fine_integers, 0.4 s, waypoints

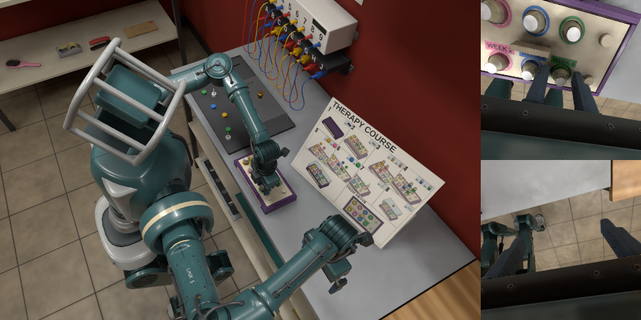R 321 -452 1048, 0 0 -100, 0 -100 0, 110. L 370 -97 851, 0 0 -100, 2 -100 0, 33. Base. Camera 20 -622 1937, 25 50 -83, 89 -45 0
32076,-45246,104819,-31414,0,0,11000,37005,-9665,85142,-31380,-239,18,3334,0,0,0

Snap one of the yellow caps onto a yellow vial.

32072,-45246,104821,-31415,1,0,11000,37027,-9624,86409,-31381,-291,9,3329,-4,14,1
